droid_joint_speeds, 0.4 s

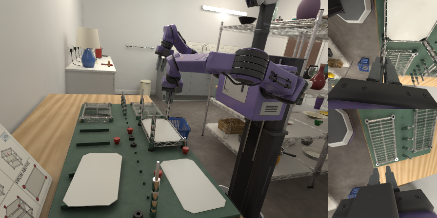R joints 116 72 93 117 -33 -128 0, 443 -296 263, 21 0 -98, 98 3 21, 20. L joints 108 23 78 100 -43 -71 -9, 440 -67 142, -7 -41 -91, 99 -16 -1, 16. Torso joints 672. Base. Camera 728 832 407, -27 -91 -32, -96 25 10

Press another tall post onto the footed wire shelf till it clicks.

[-0.01, -0.01, 0.00, -0.01, -0.01, 0.01, -0.01, 0.79, -0.05, -0.01, -0.04, 0.00, -0.06, 0.06, -0.03, 1.00, 0.000, 0.000, 0.000, 0.000]
